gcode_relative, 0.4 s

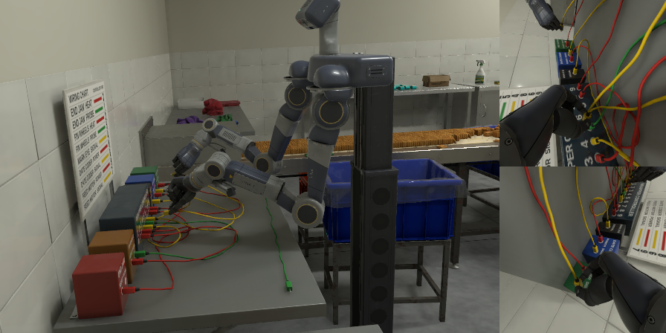R 572 -421 85, 65 -38 -66, 28 93 -25, 2, tips 15 35 124, 16 59 125, 7 45 64, -10 42 56, -22 42 51. L 562 40 85, 69 17 -71, -24 97 0, 2, tips 16 -36 124, 17 -59 125, 6 -45 63, -10 -43 56, -22 -41 51. Base. Camera 406 1492 589, -7 -97 -25, -100 8 -5

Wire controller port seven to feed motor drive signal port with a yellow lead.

T1 G91 G1 X21.7 Y-3.0 Z-11.1 A-1.7 B2.4 C12.7 S0.4
T2 G91 G1 X30.5 Y-46.7 Z-11.6 A0.0 B0.2 C-10.8 S0.6
